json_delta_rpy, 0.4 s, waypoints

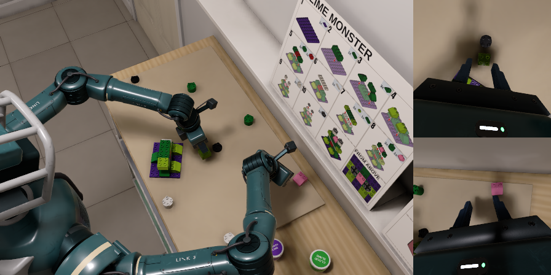R 625 -306 81, 59 -5 -81, -9 -100 0, 47. L 549 -56 75, 20 -11 -97, -46 -89 0, 44. Base. Camera 2 -597 1242, 41 38 -83, 65 -76 -4

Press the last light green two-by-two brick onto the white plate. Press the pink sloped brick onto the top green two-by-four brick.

{"right": {"position": {"x": 35.2, "y": -46.9, "z": -19.3}, "rotation": {"roll": 0.1, "pitch": -2.0, "yaw": -7.2}}, "left": {"position": {"x": 2.2, "y": -8.1, "z": -17.2}, "rotation": {"roll": 0.1, "pitch": 0.3, "yaw": 6.3}}}
